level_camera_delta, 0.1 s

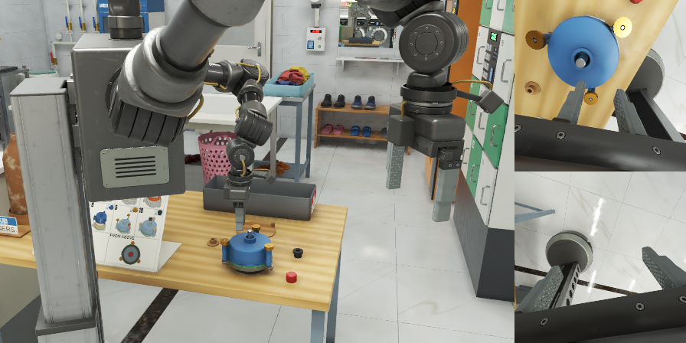R 223 259 649, 0 100 0, 26 0 -96, 110. L -43 608 1298, 0 100 0, -8 0 -100, 40. Base. Camera 765, 0 33 94, 100 -1 0

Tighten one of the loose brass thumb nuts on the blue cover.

R500500500 L520501495500443500500 B500500500
